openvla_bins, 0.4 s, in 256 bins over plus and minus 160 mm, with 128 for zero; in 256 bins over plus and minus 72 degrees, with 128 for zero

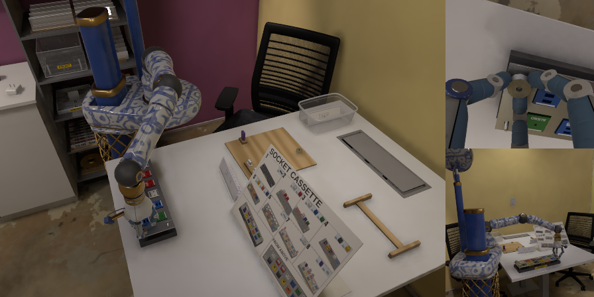R -256 262 1093, 1 77 64, -11 -64 76, 21, tips 0 -19 146, 16 9 146, -15 9 146. Base. Camera 962, -2 -77 -64

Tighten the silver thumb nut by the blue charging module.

128 128 128 128 125 125 35 128 121 130 136 132 131 123 134 131 128 128 128
